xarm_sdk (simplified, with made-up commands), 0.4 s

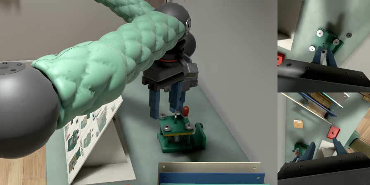R 789 -111 312, 0 0 -100, -77 -64 0, 58. L 872 198 138, 0 0 -100, 94 35 0, 17. Camera 646 -1041 845, 8 88 -46, 100 -7 2
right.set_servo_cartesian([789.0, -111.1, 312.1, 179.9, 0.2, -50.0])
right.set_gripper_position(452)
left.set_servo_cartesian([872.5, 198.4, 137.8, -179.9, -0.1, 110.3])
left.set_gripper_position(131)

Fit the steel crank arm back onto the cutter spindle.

left.set_servo_cartesian([872.9, 198.6, 130.2, -179.9, 0.0, 110.3])
left.set_gripper_position(56)
